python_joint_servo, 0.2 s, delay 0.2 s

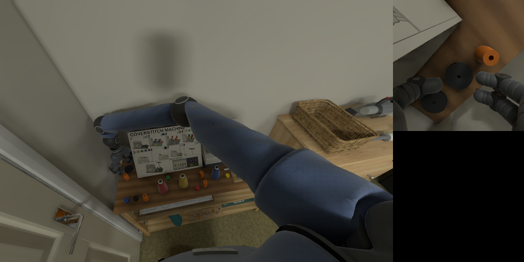R joints 75 -12 -104 59 -73 -7 33, 730 309 36, -1 1 -100, -63 78 1, 50, tips 0 -37 160, 15 36 161, -15 35 161. Torso joints 823. Base. Camera 138 -18 881, 68 -15 -71, -22 -98 0
arm.servo_j([1.312, -0.214, -1.814, 1.032, -1.271, -0.117, 0.579])
arm.gripper.move(0.050)
arm.move_thumb(0.000, -0.037, 0.160)
arm.move_index(0.015, 0.036, 0.161)
arm.move_middle(-0.015, 0.035, 0.161)
torso.move(0.823)
base.move(0.000, 0.000, 0.000)

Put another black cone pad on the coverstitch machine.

arm.servo_j([1.284, -0.222, -1.831, 0.998, -1.244, -0.128, 0.555])
arm.move_middle(-0.015, 0.036, 0.161)
